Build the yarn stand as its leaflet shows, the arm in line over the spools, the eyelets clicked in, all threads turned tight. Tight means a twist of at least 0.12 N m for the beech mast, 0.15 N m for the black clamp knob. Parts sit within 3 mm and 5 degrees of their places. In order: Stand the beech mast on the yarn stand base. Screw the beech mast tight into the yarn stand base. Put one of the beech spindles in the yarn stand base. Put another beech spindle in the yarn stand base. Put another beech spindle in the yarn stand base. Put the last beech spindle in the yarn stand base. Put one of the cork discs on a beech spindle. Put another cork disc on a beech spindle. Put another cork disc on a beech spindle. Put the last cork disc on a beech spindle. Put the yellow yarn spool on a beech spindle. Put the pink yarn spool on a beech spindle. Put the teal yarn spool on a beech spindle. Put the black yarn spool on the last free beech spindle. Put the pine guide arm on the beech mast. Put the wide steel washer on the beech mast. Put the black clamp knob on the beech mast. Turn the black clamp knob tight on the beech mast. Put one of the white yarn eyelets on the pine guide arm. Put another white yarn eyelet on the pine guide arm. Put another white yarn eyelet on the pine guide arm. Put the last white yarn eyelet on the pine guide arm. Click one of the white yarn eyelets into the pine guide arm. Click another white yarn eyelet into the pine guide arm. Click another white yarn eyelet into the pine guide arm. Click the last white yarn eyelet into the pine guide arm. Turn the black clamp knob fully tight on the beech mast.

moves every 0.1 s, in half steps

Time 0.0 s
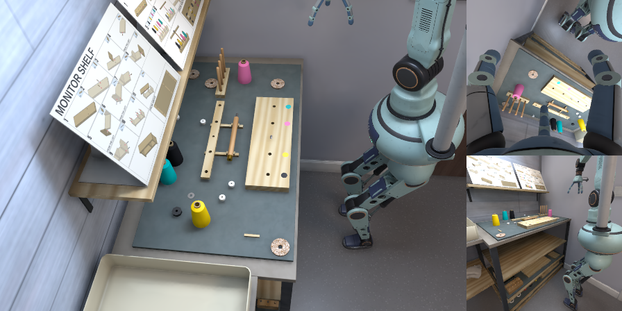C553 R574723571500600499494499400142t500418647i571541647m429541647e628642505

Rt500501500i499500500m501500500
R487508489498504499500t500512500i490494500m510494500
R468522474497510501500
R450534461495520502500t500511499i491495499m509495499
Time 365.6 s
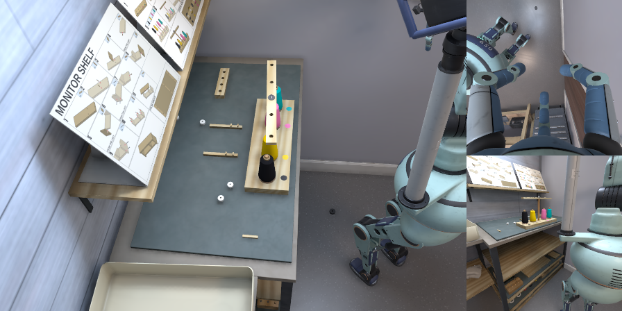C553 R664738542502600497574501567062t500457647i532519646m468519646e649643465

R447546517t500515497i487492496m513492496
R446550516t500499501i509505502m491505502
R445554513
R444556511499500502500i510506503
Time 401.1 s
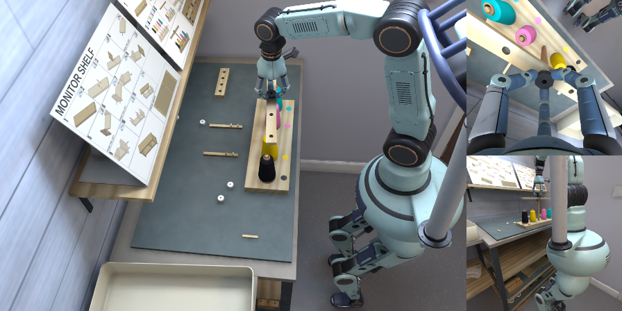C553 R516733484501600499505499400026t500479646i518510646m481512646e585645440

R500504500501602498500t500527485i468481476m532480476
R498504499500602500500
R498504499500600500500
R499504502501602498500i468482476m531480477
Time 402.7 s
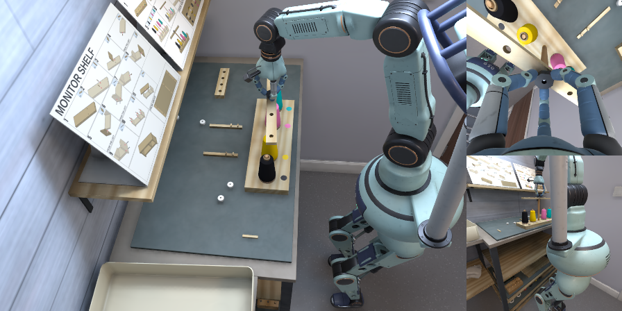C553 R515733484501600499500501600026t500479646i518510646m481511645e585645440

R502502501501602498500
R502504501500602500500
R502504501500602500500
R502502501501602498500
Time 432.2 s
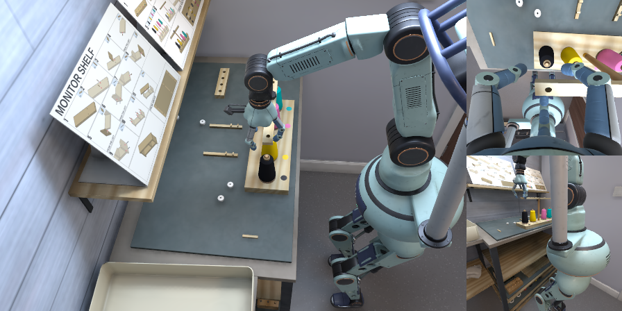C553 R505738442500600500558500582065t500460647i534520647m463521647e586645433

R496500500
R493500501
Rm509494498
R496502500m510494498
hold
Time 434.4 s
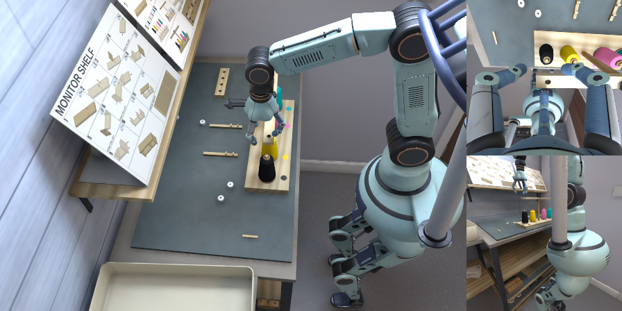C553 R506732442500600500558500582062t500460647i534519647m467519646e589644432

R507496528500498500500m504498501
R512492553i496498500m504498500
R517488579502498501500t500504500i496498500m503499500
R522484597t500506499i494497499m507496498
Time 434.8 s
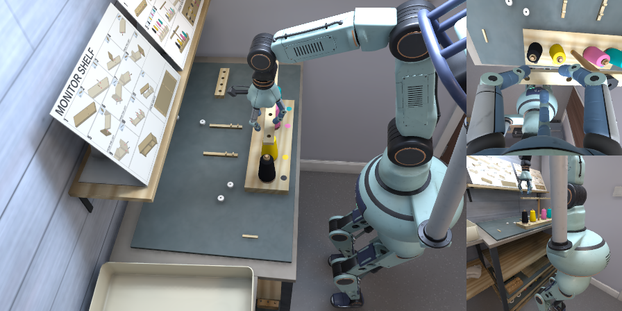C553 R509730456500600500557500582051t500467647i530517647m472516647e590644433

R524484602503498499500t500502500i497499500m501499500
R525488605
R524490598501498498500
R522494588
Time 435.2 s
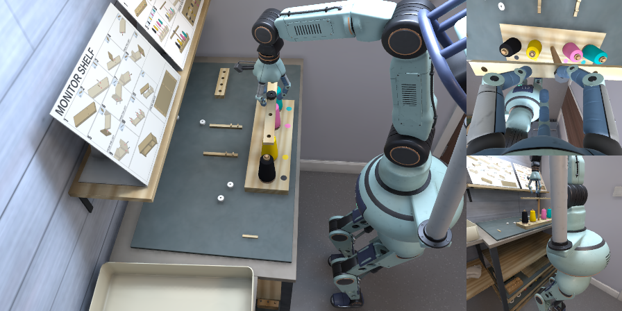C553 R513727475500600500556500583047t500468647i527516646m473515647e589644436

R515502561
R508510530
R503526512500500500500
R501538503
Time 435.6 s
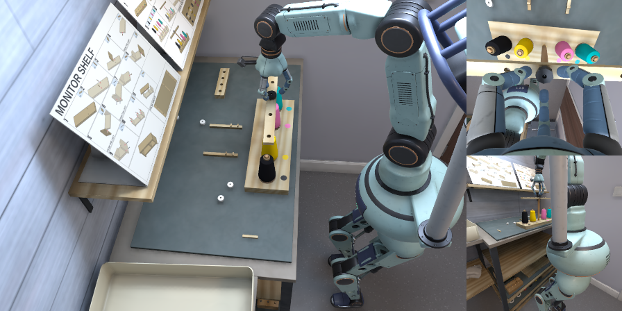C553 R515731484500600500556500583047t500468647i527516646m473516647e586645439

R500526500
hold
hold
Rt500506500i495497500m505497500
Rt500512500i490494500m511494500
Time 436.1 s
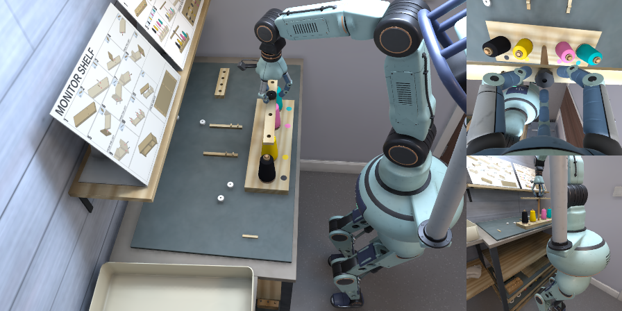C553 R516733484500600500556500583046t500469647i527516646m473515647e586645439

Rt500513500i490494500
Rt500503499i497498499m504498499
Rt500511495i486492493m515492493
Rt500521488i474485483m526485482
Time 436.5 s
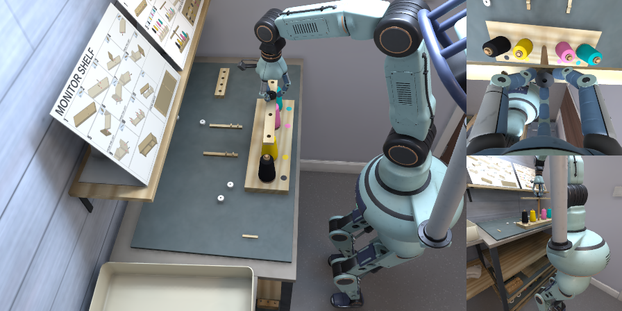C553 R516733484500600500556500583030t500478646i520512646m480511647e586645439

R500500500500502500500t500527485i468481478m532481477
R500500500500512500500t500526485i469481477m532482476
R500502500500524500500t500526485
R500502500500530500500i469482478
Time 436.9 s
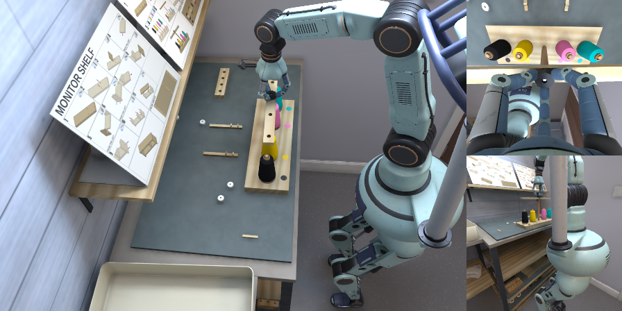C553 R516734484500600500563500578026t500480645i519510645m482511645e586645439

R500502500500530500500m530480478
R500504500500530500500i467484477
R500504500500528500500
R499504502500518500500i465487478m526477479
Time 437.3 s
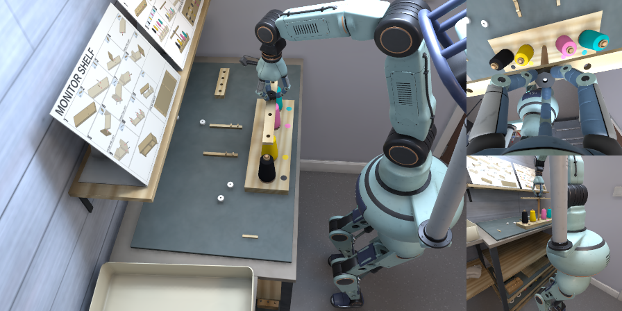C553 R516734484500600500578500562026t500480645i522507645m486514645e586645439

Rt500525486i464489477
Ri463489477m524475479
hold
hold
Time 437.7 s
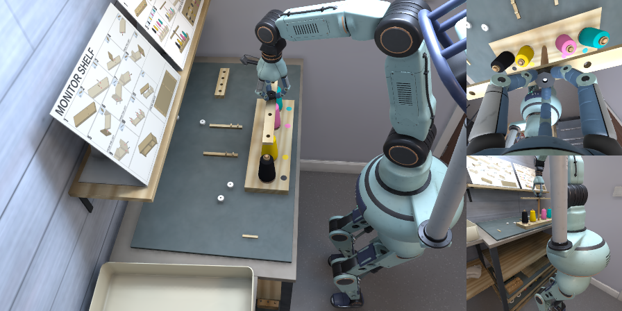C553 R516734484500600500580500560026t500480645i522508645m485513645e586645439

R499504502500504500500i463489477m524475479
R499504502500508500500
R499504502501508498500
R497504501499508497500t501525486i463490477m524474479
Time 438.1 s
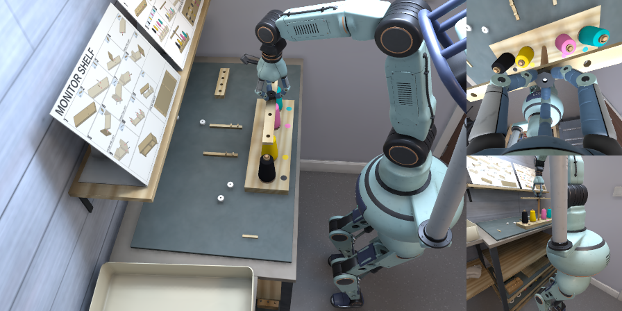C553 R516734484500600501582500557026t500480645i521508645m484512645e586645439

R499504502498508499500
R499504502500508500500
R500504500500508500500
R499504502500508500500t501525486i463490476m525474478
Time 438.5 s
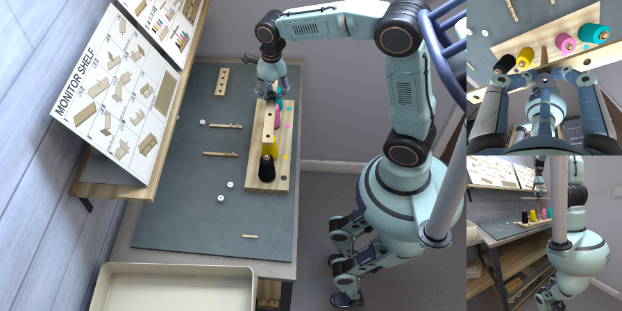C553 R516734484500600500585500553026t500480645i521509645m484512645e586645439

R499504502500506500500
R500504500500506500500
R500504500498506499500
Rt501525486i463490476m524473478
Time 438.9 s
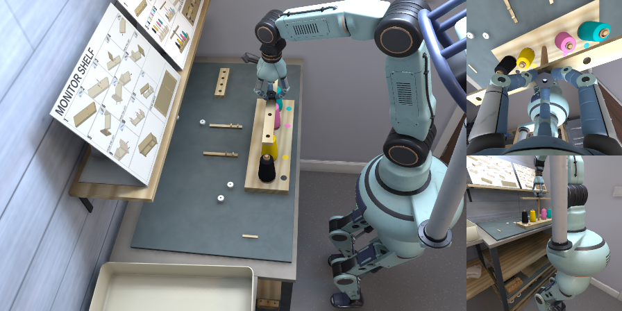C553 R516734484500600500587500550026t500480645i520510645m483512645e586645439

hold
hold
hold
Rt501513494i481492491m515488491
Rt500501500i499500500m501500500
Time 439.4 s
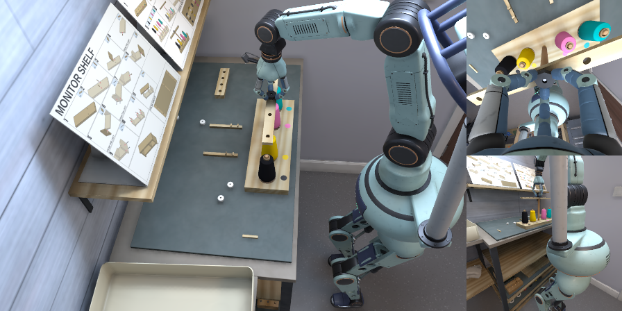C553 R516734484500600500587500550026t500480645i519510645m482511645e586645439

Rt500498500i502501500m498501500
Rt500496500i502503500m496501500
Rt500492500i505505500m492502500
Rt500490501i507506501m490503501
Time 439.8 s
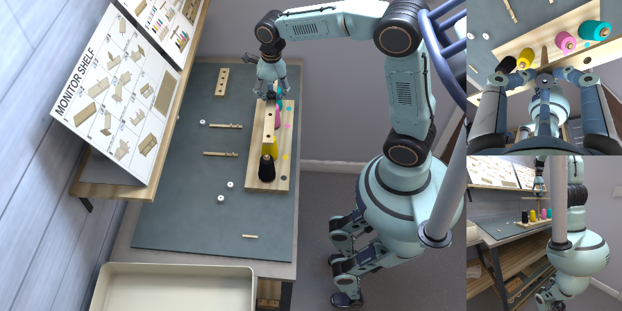C553 R516734484500600500587500549035t500475646i523512646m479513646e585645439

R500500500t500493501i505504501m493503501
hold
hold
R500498500
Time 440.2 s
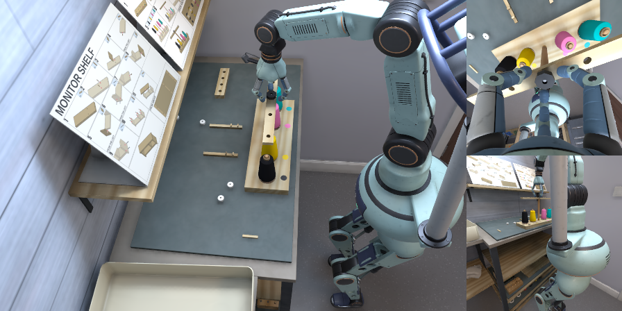C553 R515734484500600500587500549048t500468647i528516646m472516646e585645440

R500490500
R500480500
R500474500
R500472500
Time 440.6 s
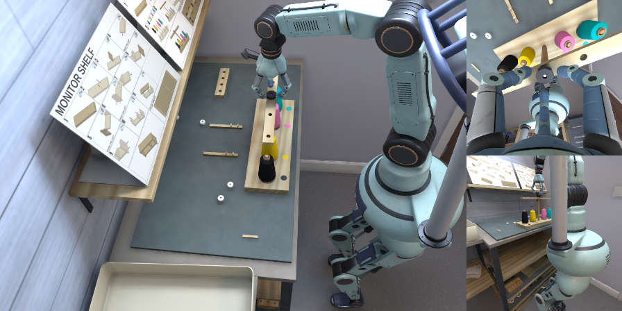C553 R515730484500600500587500549048t500468647i528516646m472516646e586645439

R500480500
hold
hold
R500500500
hold
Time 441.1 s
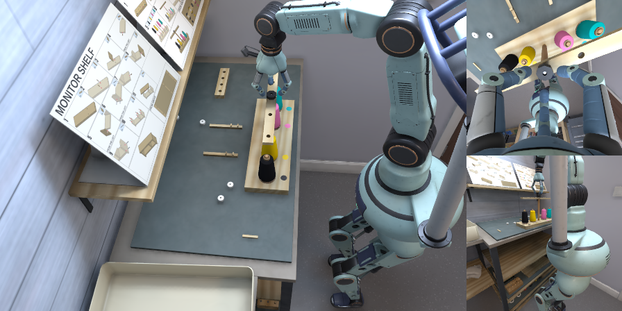C553 R516728484500600500587500549048t500468647i528516646m472516646e587645439

R497500488500498500500t500492500i507504500m493504500
R493498463502492501500
R487498438502484501500
R485498415500478500500
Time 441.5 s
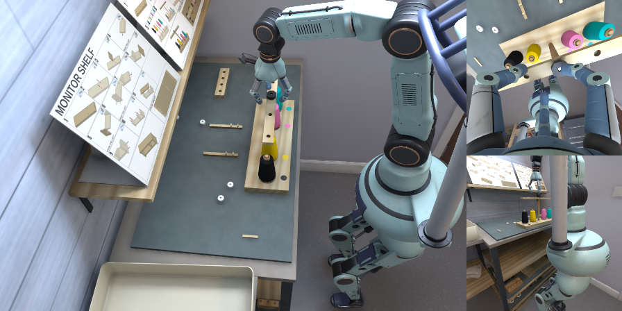C553 R514727474500600501583500556063t500460647i534520647m466520647e589644436

R482504405500472500500
R482514405500472500500
R481518402498472499500
R482518407498474499500
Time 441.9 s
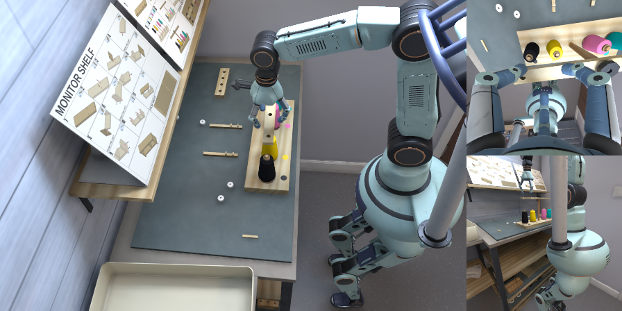C553 R510730453500600501569499573064t500460647i535520647m465520647e591643433

R485516420497476501500
R488510441497482501500
R494506466497490501500
R497502488
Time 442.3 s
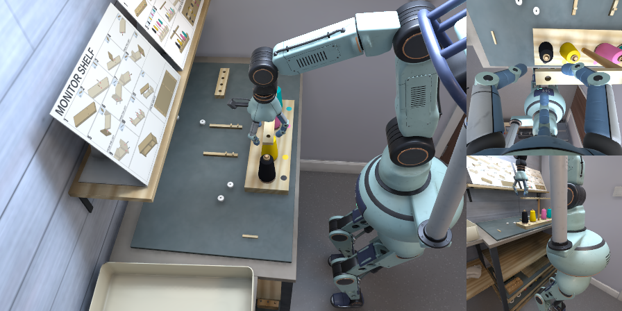C553 R508732442500600501560500580064t500460647i535520647m465520647e591643432

hold
hold
hold
R501512503
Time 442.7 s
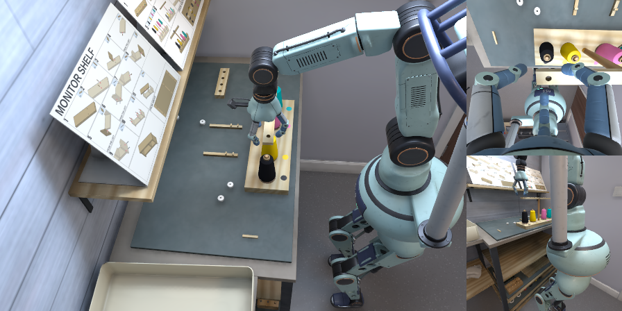C553 R508732442500600500560500580064t500460647i535520647m465520647e591643432

R501524503
R499528502
R499524502
R496514500
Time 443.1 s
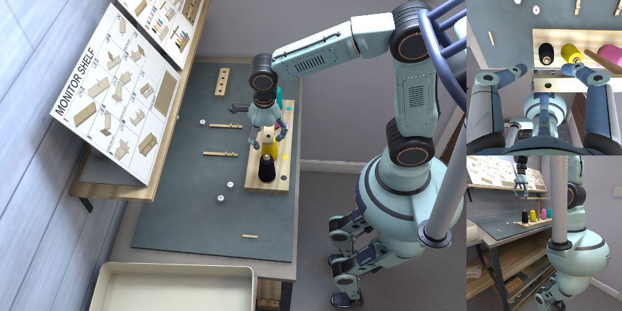C553 R508738442500600500560500580064t500460647i535520647m465520647e589644432

R493504501
R490500502
R490500502
R491500500
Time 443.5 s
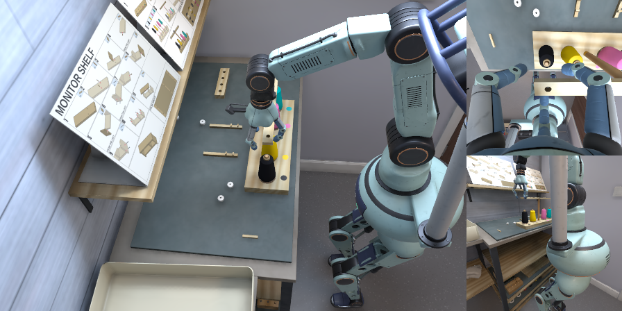C553 R506738442500600500560500580065t500460647i535520647m464521647e587644432

R491500500
R488500501m502499500
R488500501m503498500
hold
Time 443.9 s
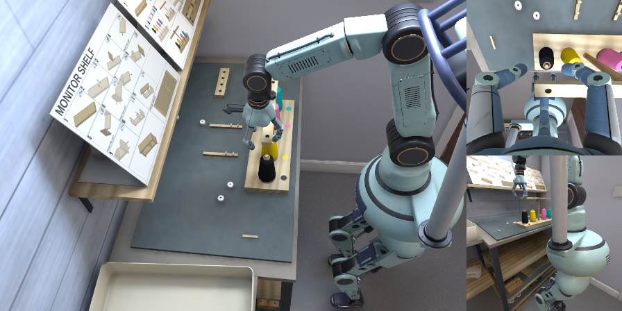C553 R504738442500600500560500580067t500460647i535520647m461523647e585645433

Rm506496499
Rm507495499
Rm508495499
Rm509495499
R507500499m509494499
R516500499m510494498
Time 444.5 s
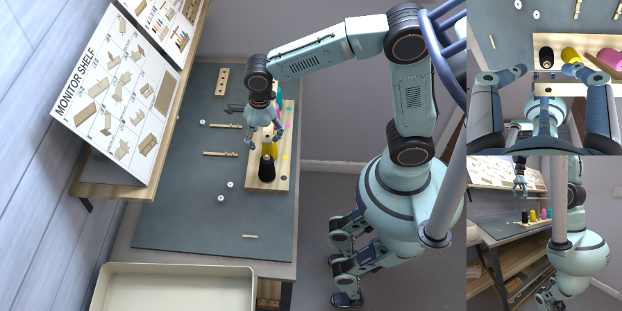C553 R505738442500600500560500580065t500460647i535520647m464521647e586645433

R516496499m509494498
R512488499
R505474498
R501466498m502499500
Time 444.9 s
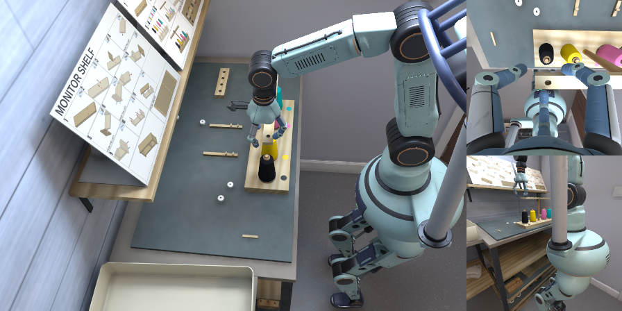C553 R507734442500600500560500580059t500460647i535520647m471516645e589644432

R500478500m496502501
Rm494504501
hold
R500500500
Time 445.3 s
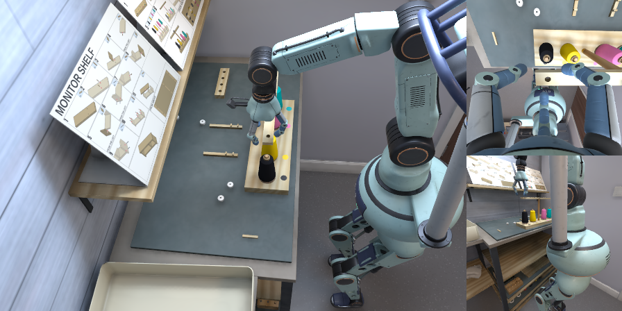C553 R507732442500600500560500580063t500460647i535520647m466519646e590643432

R502498505t500505500i496498500m504498500
R507496528m504498500
R510492554t500505500i496498500
R516486578t500504500i496498500m504498500
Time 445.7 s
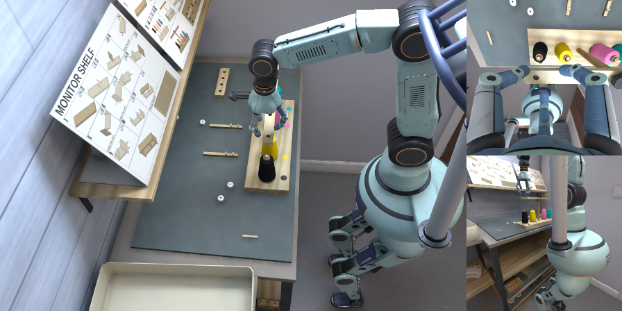C553 R509731450500600500560500580054t500465647i531518647m470518646e591643433

R519482598501502498500t500503499i497498499
R520482605t500511497i486492496m513492496
R519486603t500504499i495497499m504497499
R519490598t500510497i488493496m511493496
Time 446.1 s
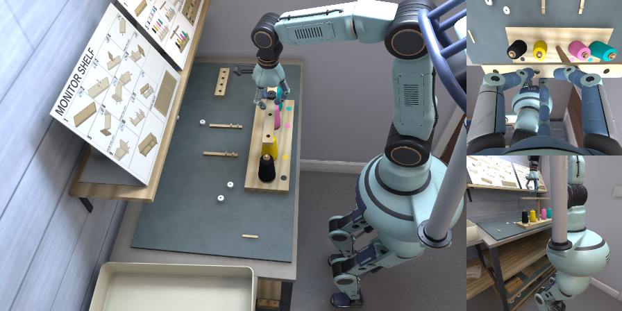C553 R513727473500600499561501579036t500473645i522513644m478512644e589644435

R519496589503502499500t500495502i505503502m494503502
R513504560
R506514529503502499500m492505503
R501528512
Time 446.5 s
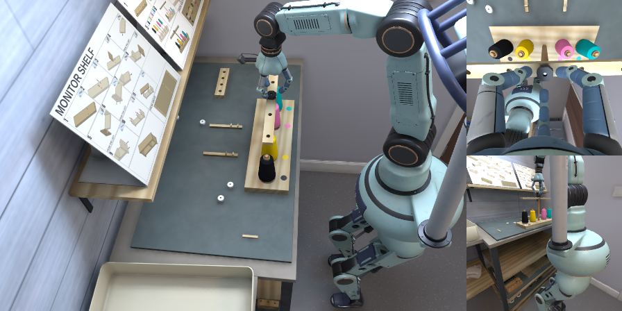C553 R515729484501600500562500578046t500469647i526515646m473515646e587645439

R499536502
R500526500500500500500
hold
hold
hold
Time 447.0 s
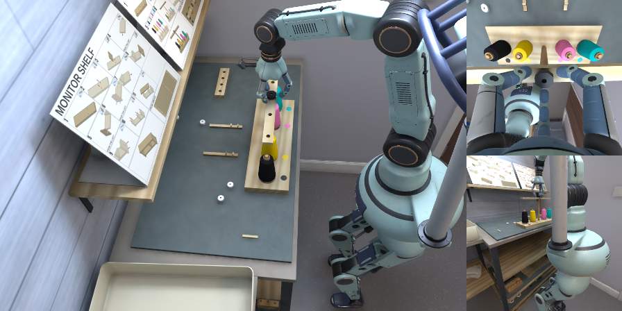C553 R515733484501600500562500578047t500468647i527516646m472516647e585645439

Rt500512500i490494500m510494500
hold
Rt500512500i490494500m511494500
Rt500503498i496497498m505497498
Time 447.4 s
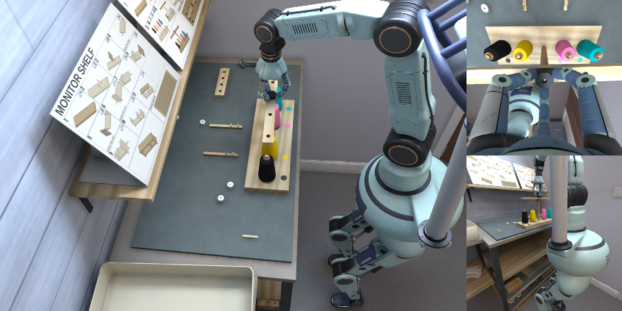C553 R515733484501600500562500578030t500478648i520512647m480512648e585645439

Rt500513493i484491490m517490490
R500502500t500522487i472484481m528484481
R500500500500490500500t500526486i469483479m531482478
R501500498500472500500t500526485i469483478m531481477
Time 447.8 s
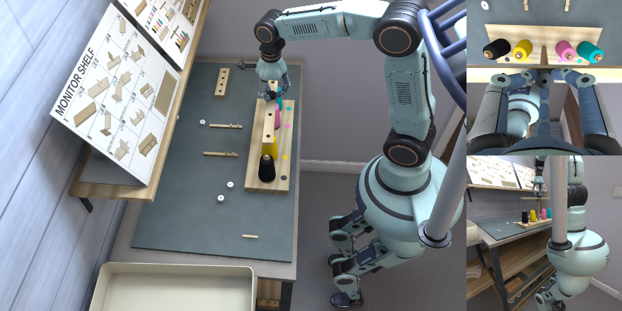C553 R515734484501600500557500582027t500479646i518511645m481511646e585645439

R501500498500460500500
R501500498500458500500i470481478m532483477
R501500498500458500500
R503500499500456500500i474478479m535486477
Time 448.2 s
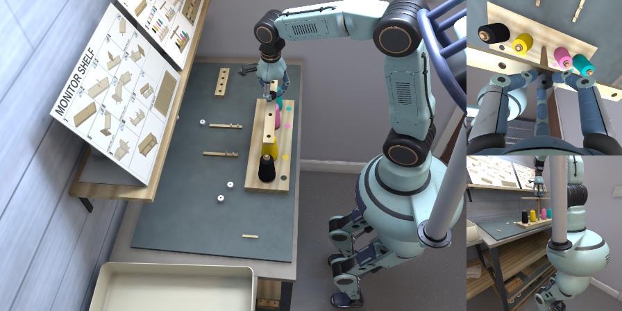C553 R515734484500600500529500596026t500480645i514515645m478506646e586645439

R503500499500454500500t500524486i475476479m536488477
R503500499500454500500i477475480m537490477
R503500499500456500500
R503500499500456500500i476475479m537490476
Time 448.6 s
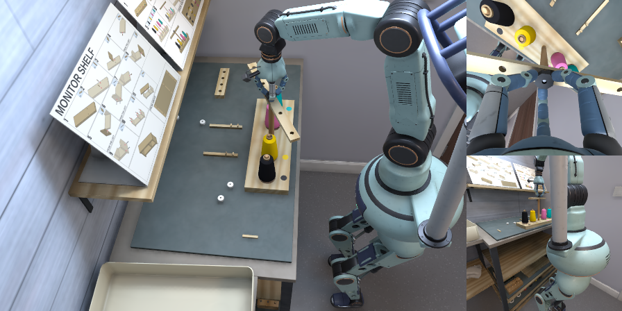C553 R516734484500600500495500600026t500480645i518512645m481510646e586645439

R500500500500466500500
R500500500500484500500i471478478m532485478
R498500499i469480477
Ri468481477m529482479
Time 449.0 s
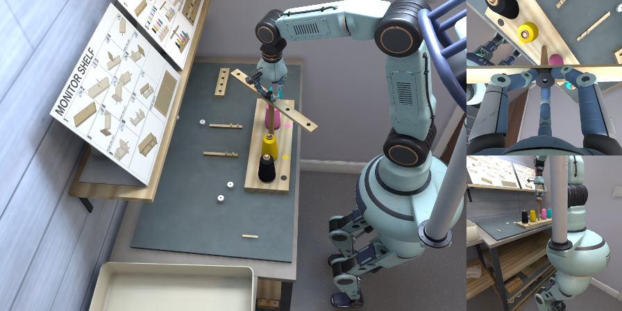C553 R516734484500600500484500599026t500480645i521509645m484513645e586645439

hold
R498500499500508500500
R498500499500524500500
R498500499500538500500i467482477
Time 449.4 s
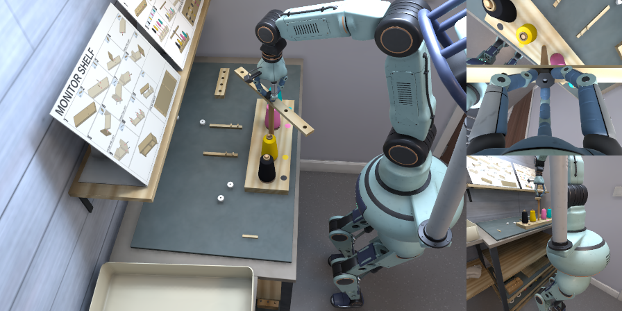C553 R516734484500600500491500600026t500480645i521509645m483512645e586645439

R498500499500550500500
R498500499500554500500
R498500499500554500500
R497500501500552500500
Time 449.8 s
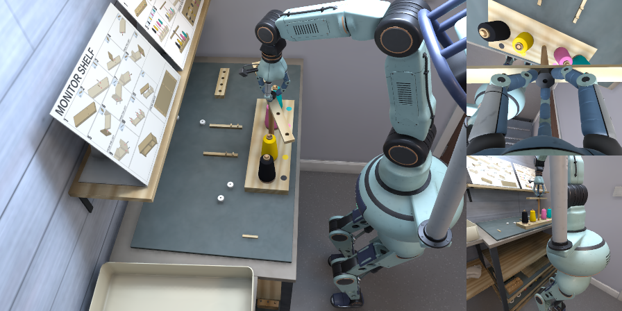C553 R516734484500600500530500595026t500480645i520510645m483512645e586645439

R497500501500546500500t500524487m529481479
R498500499500540500500
R497500501500534500500
R499500502500526500500i466484477m527480479
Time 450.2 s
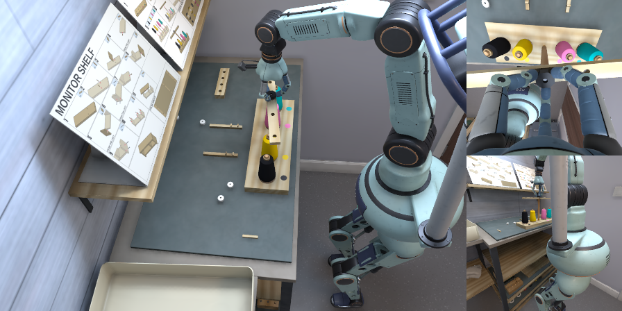C553 R516734484500600500557500582026t500480645i521509645m484513645e586645439

R499500502500522500500
R497500501500518500500
R499500502500516500500
R499500502500512500500i465485477m527478479
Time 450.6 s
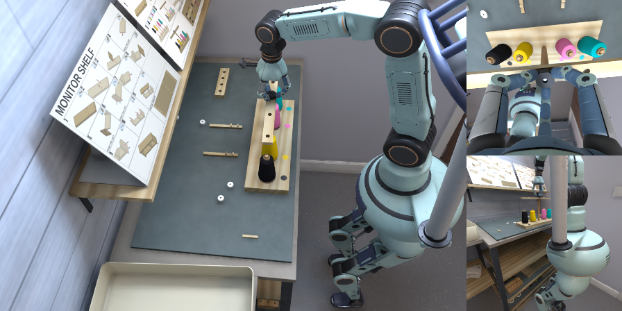C553 R516734484500600500568500573027t500480645i521509645m484513645e586645439

hold
hold
R499500502498496499500t500519491i473488485m521484486
R499500502498490499500t500507497i490496496m507494496
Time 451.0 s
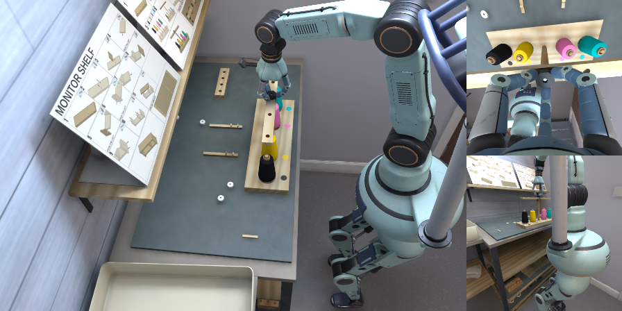C553 R516734484500600500569500573027t500479645i521509646m484513645e586645439

R499498502500490500500t500499500i501500500m499501500
R497496501500492500500t500497500i503501500m498502500
R498484499500494500500t500495500i504502500m496503500
R500474500t500482500i514509500m484508500
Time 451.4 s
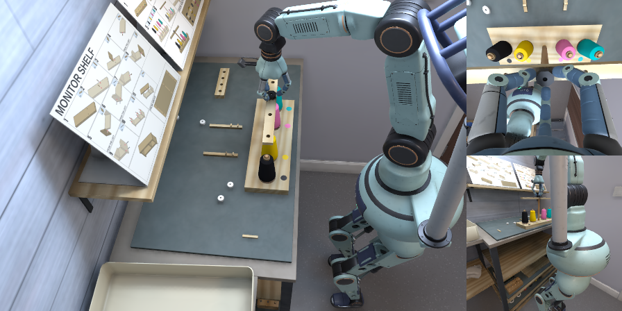C553 R515731484500600500563500577035t500475646i525511646m480515645e586645439

R502470501t500482501i513510501m481508501
R500474500m486505501
R500486500i504505500
R500496500
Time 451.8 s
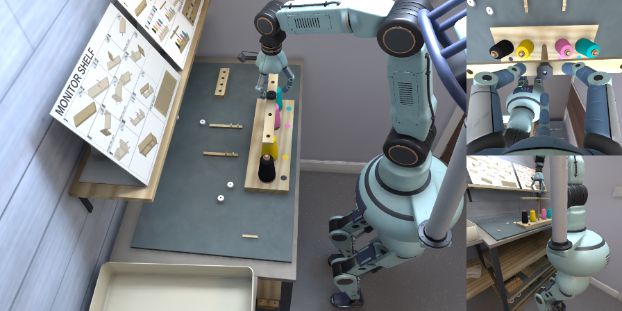C553 R516727484500600500564500577067t500458647i536520647m464521647e587645438

hold
R500500500
R501500503500502500500
R503502517500510500500
R506504534500518500500
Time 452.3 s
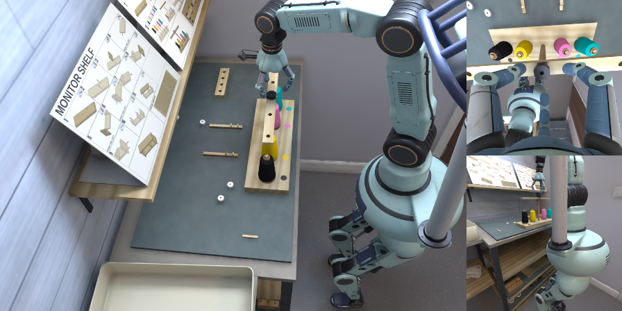C553 R516727485500600500566500575067t500458647i536521646m464521647e587645439

R509504542500526500500
R508504544500534500500
R508504544500538500500
R508506544500538500500
